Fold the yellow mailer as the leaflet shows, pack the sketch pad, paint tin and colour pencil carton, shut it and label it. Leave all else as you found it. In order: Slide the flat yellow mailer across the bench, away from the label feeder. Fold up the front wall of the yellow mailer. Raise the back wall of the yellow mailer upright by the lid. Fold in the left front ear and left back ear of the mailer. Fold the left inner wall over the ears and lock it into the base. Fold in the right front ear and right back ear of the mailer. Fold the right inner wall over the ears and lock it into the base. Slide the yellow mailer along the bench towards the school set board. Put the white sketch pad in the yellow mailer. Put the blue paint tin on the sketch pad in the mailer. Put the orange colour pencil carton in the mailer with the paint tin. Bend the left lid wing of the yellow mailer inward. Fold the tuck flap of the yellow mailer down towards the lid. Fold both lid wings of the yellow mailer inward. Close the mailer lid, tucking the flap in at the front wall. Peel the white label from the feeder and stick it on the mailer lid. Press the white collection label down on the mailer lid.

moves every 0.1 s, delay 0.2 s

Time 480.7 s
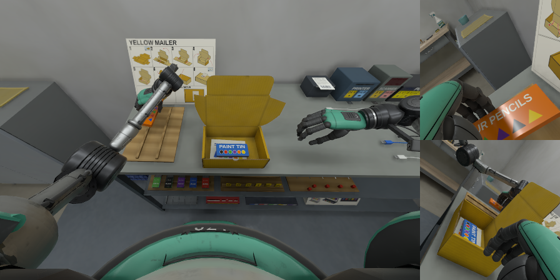C554 R580590319458591506411458515036t515521625i521573626m504573625r488573621l473575609e620557234 L434603372483598511597518485045t516484624i521424626m504424625r487424622l472428609e429575287 E500550

L532494457497529497500
L533498456496530497500
L533500456496531498500
L534501456496531498500
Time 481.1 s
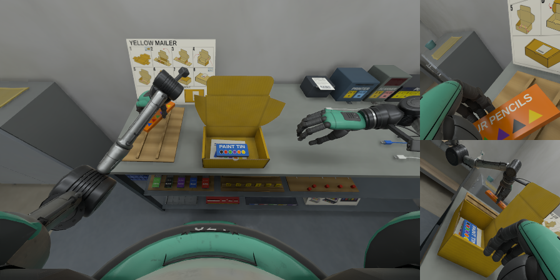C553 R580590320458591506411458515036t515521625i521573626m504573625r488573621l473575609e620557234 L447596356491599513585514449045t515484624i521424626m504424625r487424622l472428609e422584276 E500550

L535501457496530497500
L538501460496529497500e489505482
L541501466497526497500e495504490
L548501476497523497500
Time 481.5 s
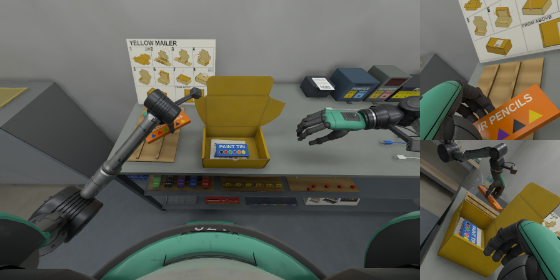C553 R580590320458591506411458515036t515521625i521573626m504573625r488573621l473575609e620557234 L460596338499600510557509418045t516484624i521424626m504424625r487424622l472428609e416588265 E500550

L554500485497519498500
L561499494498516498500t499487498m501504499r500503499
L564500498498514498500
L565500500499513498500
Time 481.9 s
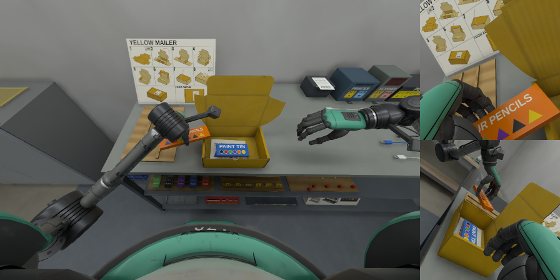C553 R580590319458591506410458515036t515521625i521573626m504573625r488573621l473575609e621557234 L479595327505600505527504404045t515484624i521424626m504424625r487424622l472428609e418590264 E500550

L565500500499513499500e541495520
L565500500499512498500e541492518
L561499501499511498500
L540499501499508498500
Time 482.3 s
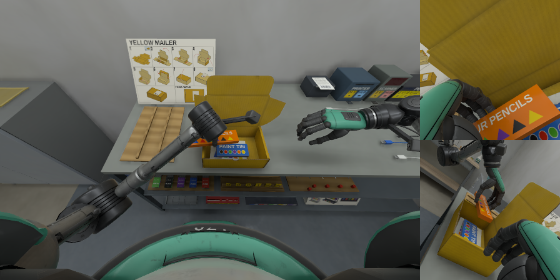C554 R580590319459591506410458515036t515521625i521573626m504573625r488573621l473575609e620557234 L505596326507600502509501400045t515485624i521425626m504424625r487425621l472428609e435590271 E500550

hold
L501500500
hold
hold
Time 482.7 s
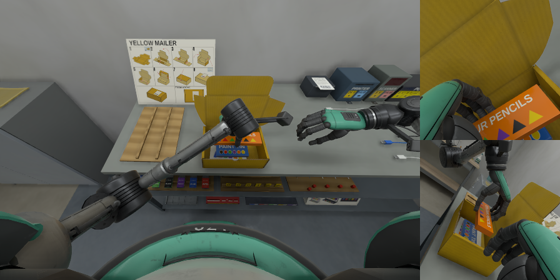C553 R580590319458591506411458515036t515521625i521573626m504573625r488573621l473575609e620557234 L522596326508600500497500400045t515485624i521425626m504424625r487425621l472428609e445587275 E500550

hold
hold
L499499500
hold
